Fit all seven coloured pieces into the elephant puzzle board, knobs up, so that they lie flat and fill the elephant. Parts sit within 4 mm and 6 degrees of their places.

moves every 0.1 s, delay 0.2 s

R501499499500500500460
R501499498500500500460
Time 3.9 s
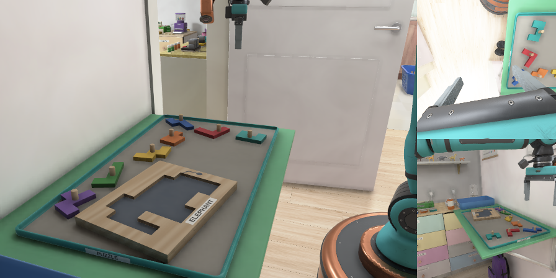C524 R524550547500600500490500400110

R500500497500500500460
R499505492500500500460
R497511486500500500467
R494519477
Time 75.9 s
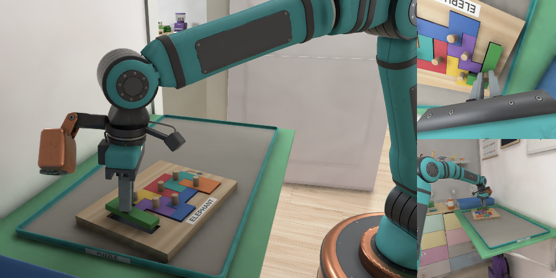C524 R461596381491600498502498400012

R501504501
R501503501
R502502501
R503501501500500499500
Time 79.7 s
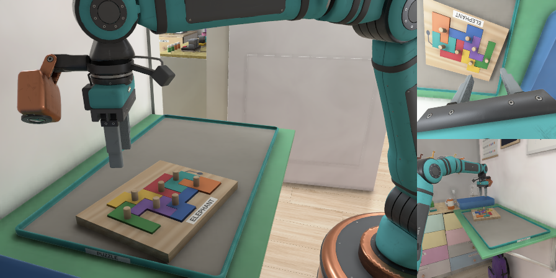C524 R461571382501600500502500400060

hold
hold
hold
hold
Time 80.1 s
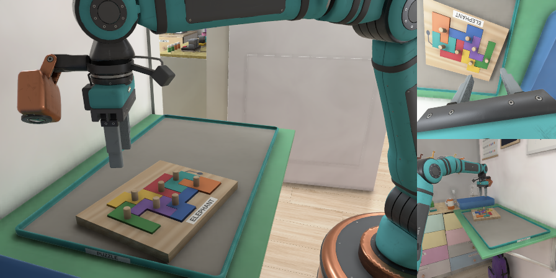C524 R461571382501600500502500400060

done
